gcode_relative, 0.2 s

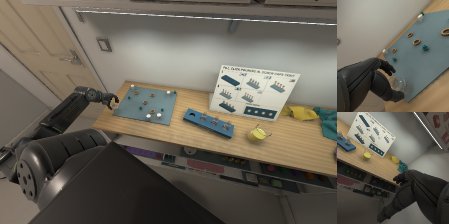R 308 -477 1174, 0 0 -100, 100 0 0, 81, tips 13 -10 103, 18 89 104, 3 90 105, -11 90 102, -24 88 86. L 337 595 935, 0 0 -100, -96 -29 0, 50, tips 13 -8 104, 20 -70 105, 5 -71 105, -8 -34 55, -18 -32 50. Base. Head 32 52. Camera 114 40 1473, 52 33 -78, 53 -85 0

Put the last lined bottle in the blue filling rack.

T2 G91 G1 X0.3 Y0.1 Z-9.1 A0.0 B0.0 C0.0 S50.3
